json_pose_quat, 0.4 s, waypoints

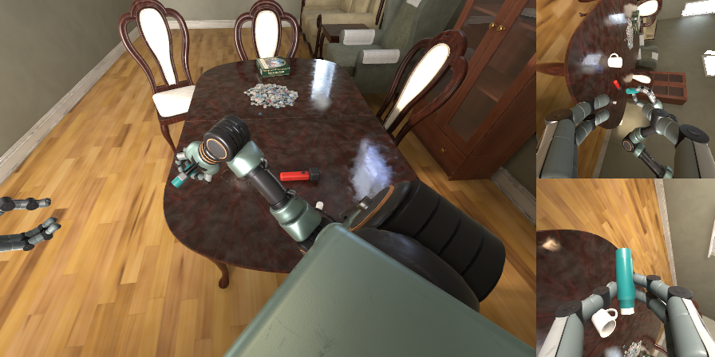R 573 -269 288, 66 11 -74, 72 18 67, 17, tips 0 -18 145, 12 17 147, -12 16 146. L 647 31 332, -1 -95 -31, -4 -31 95, 45, tips 0 32 145, 12 -30 147, -12 -30 147. Camera 107 -61 753, 45 -51 -73, -75 -66 0
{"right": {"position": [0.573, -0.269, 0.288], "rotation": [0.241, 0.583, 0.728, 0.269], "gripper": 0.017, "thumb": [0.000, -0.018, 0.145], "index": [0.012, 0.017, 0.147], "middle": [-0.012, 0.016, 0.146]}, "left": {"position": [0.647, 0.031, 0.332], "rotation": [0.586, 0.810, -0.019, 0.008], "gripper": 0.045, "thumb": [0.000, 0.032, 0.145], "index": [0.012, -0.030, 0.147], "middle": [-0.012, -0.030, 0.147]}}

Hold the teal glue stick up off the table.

{"right": {"position": [0.608, -0.180, 0.325], "rotation": [0.177, 0.568, 0.713, 0.372], "gripper": 0.002, "thumb": [0.000, 0.007, 0.133], "index": [0.012, -0.003, 0.139], "middle": [-0.012, -0.003, 0.138]}, "left": {"position": [0.639, 0.002, 0.342], "rotation": [0.662, 0.750, -0.020, 0.006], "thumb": [0.000, 0.031, 0.146], "index": [0.012, -0.031, 0.147], "middle": [-0.012, -0.031, 0.147]}}
